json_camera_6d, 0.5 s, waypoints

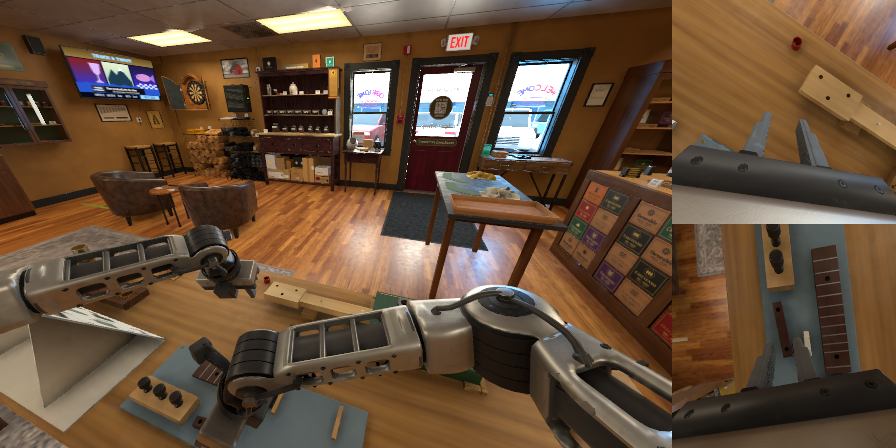R -184 332 376, -42 77 48, 20 -43 88, 25. L -231 172 560, -1 63 78, 100 -2 2, 35. Base. Camera 514, 0 -90 -44
{"right": {"position": [-0.184, 0.332, 0.376], "rotation": [-0.883, -0.468, -0.023, 0.205, -0.429, 0.880], "gripper": 0.025}, "left": {"position": [-0.231, 0.172, 0.560], "rotation": [-0.027, -0.775, 0.631, 1.000, -0.017, 0.022], "gripper": 0.035}, "base": [0.000, 0.000, 0.000]}

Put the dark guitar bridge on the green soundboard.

{"right": {"position": [-0.196, 0.352, 0.390], "rotation": [-0.883, -0.469, -0.026, 0.205, -0.433, 0.878], "gripper": 0.025}, "left": {"position": [-0.232, 0.172, 0.561], "rotation": [-0.027, -0.775, 0.631, 1.000, -0.017, 0.022], "gripper": 0.035}, "base": [0.000, 0.000, 0.000]}
